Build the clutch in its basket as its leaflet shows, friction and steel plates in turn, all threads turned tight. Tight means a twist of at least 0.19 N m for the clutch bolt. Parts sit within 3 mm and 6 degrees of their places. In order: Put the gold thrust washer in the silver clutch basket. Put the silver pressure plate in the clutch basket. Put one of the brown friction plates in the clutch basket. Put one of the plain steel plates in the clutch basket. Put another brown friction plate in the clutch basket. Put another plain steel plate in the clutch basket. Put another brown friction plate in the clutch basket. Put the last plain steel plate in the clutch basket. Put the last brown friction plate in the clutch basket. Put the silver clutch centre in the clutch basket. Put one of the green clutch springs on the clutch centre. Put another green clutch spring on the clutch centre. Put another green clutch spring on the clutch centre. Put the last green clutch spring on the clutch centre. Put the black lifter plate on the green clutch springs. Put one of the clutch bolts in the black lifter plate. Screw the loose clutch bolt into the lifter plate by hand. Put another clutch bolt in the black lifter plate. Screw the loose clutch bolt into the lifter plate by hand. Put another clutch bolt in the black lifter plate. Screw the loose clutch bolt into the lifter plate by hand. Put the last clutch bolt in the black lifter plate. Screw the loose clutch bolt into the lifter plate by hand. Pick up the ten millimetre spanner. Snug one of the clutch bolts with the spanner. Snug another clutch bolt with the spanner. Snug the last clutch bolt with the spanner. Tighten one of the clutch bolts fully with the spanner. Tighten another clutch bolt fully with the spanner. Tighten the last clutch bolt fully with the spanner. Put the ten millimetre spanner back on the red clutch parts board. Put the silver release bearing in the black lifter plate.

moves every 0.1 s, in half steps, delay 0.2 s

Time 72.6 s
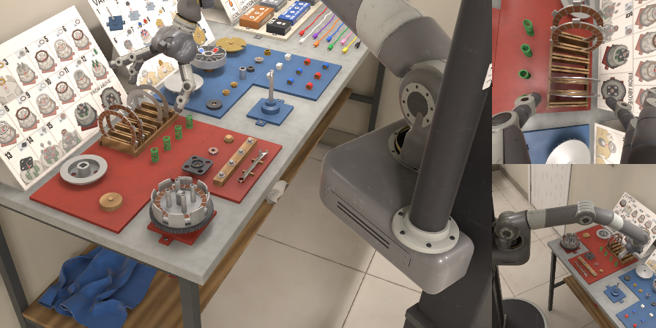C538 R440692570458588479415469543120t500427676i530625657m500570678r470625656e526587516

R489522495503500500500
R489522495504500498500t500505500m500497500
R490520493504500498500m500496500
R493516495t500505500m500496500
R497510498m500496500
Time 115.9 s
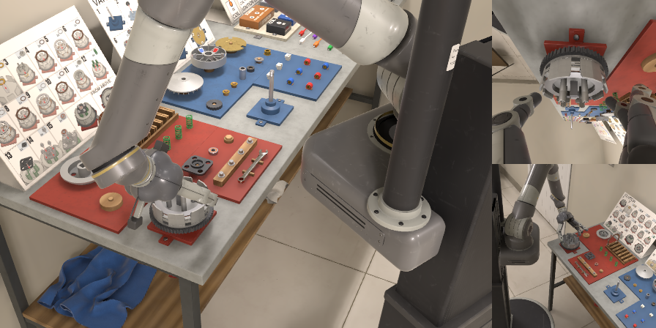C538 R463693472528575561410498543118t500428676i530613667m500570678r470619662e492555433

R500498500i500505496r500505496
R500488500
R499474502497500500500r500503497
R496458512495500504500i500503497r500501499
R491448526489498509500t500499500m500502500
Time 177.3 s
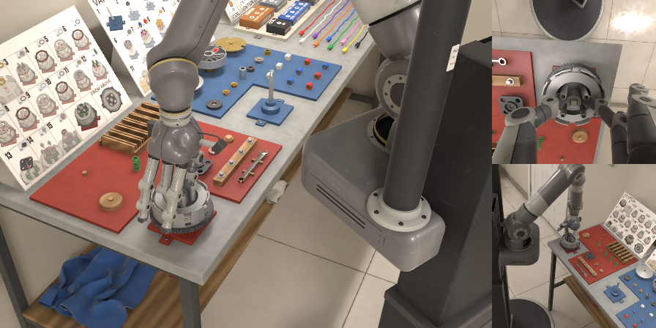C538 R464695472499600498456498410029t500473675i530605672m500525678r470596676e517543488

R500488500
R499474502
R497456505500498500500i500508494r500513493
R492448514500496500500i500509493r500517490
R476466534500486500500t500499500i500510493m500501500r500516490
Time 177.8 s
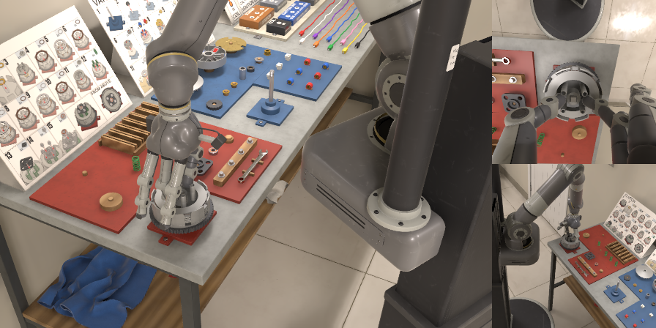C538 R464691473499600498456498410029t500472675i530607671m500525678r470597675e519541488

R458492559498476499500t500500501i500513489m500500501r500518487
R447514575496470499500r500511492
R443524580497468500500i500507494r500509493
R443524580499468502500
R442524579499466502500t500501500m500499500
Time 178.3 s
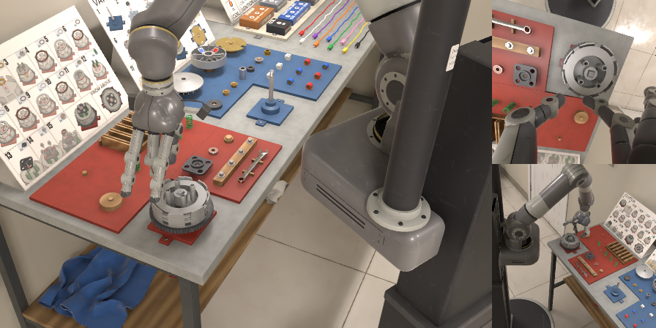C538 R454686486500600496475496403030t500472676i530622659m500526678r470622659e522544495

R442526582499466502500
R444526578499468502500
R450524570499472502500
R458524559499476502500
R475524536502486501500
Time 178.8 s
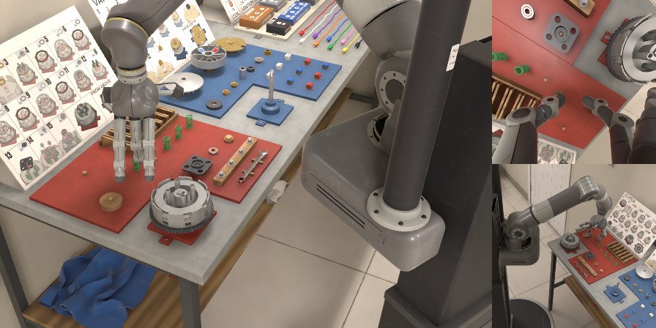C538 R438693508501600494507494400029t500473676i530625657m500525678r470624657e516562510

R491520513502494501500
R497510500
hold
hold
hold
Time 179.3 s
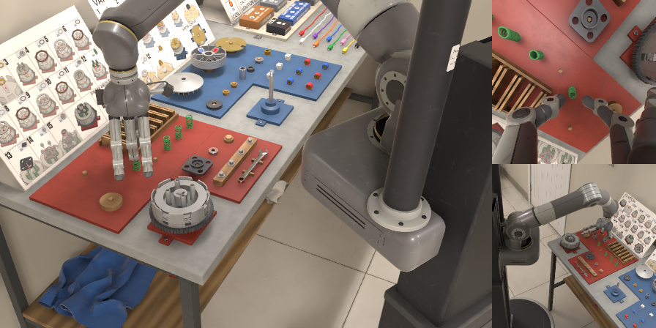C538 R433698515501600494517493402028t500473676i530625657m500525678r470624657e512571513

R500506500
R500514500
R502520501
R500524503
R499520502
R500514500t500505500m500495500
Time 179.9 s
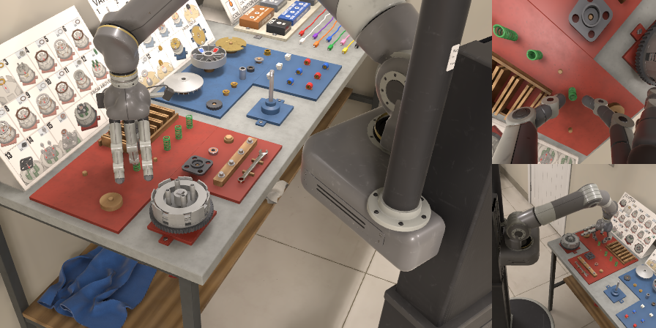C538 R433701515501600494517494402028t500473676i530625657m500525678r470624657e511573514

R501508498t500506500m500494500
R503502500500502500500t500506500m500494500
Rt500506500m500494500
Rt500506500m500494500
Rt500506500m500494500
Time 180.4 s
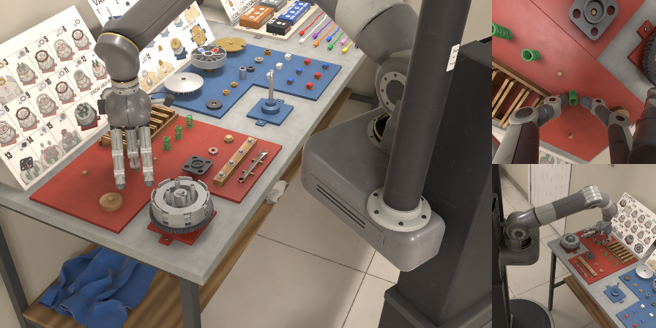C538 R433705515501600494516494401019t500478676i530625657m500520678r470624657e510575514

Rt500504498i500499501m500493497r500499501
R500498500t500511495i500496504m500482492r500494505
R500488500t500517492i500493506m500472486r500493506
R500472500t500519491i500491507m500472485r500492506
R501446498t500519492i500490508m500471486r500492506
